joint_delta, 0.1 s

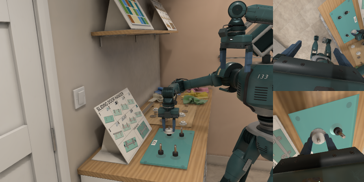R joints 67 51 -68 104 -103 96 2, 454 -241 55, 1 1 -100, -75 67 0, 42. L joints 156 25 -123 83 -35 102 -135, 389 148 434, 0 0 -100, 0 -100 0, 110. Torso joints 383. Base. Camera 1085 823 570, -38 -90 -23, -92 40 -5

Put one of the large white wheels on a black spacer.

R500499501496504500497492 B500500500
